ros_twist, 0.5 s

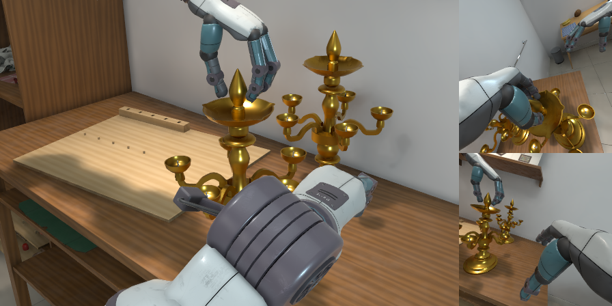R 602 -497 277, 29 43 -86, 88 23 41, 119, tips 21 -14 152, 30 130 154, 6 130 155. L 689 -169 369, 2 -2 -100, -67 74 -3, 35, tips 22 -30 153, 34 -86 155, 9 -86 155. Base. Camera 236 -939 664, 44 79 -42, 86 -50 -3

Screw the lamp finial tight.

right_twist: {linear: {x: 0.000, y: 0.000, z: 0.000}, angular: {x: 0.00, y: 0.00, z: 0.00}}
right_gripper: {position: 0.119}
right_thumb: {thumb_x: 0.000, thumb_y: 0.000, thumb_z: 0.000}
right_index: {index_x: 0.000, index_y: 0.000, index_z: 0.000}
right_middle: {middle_x: 0.000, middle_y: 0.000, middle_z: 0.000}
left_twist: {linear: {x: 0.000, y: -0.001, z: 0.000}, angular: {x: 0.00, y: 0.00, z: 1.63}}
left_gripper: {position: 0.035}
left_thumb: {thumb_x: 0.000, thumb_y: 0.000, thumb_z: 0.000}
left_index: {index_x: 0.000, index_y: 0.000, index_z: 0.000}
left_middle: {middle_x: 0.000, middle_y: 0.000, middle_z: 0.000}
cmd_vel: {linear: {x: 0.000, y: 0.000}, angular: {z: 0.000}}
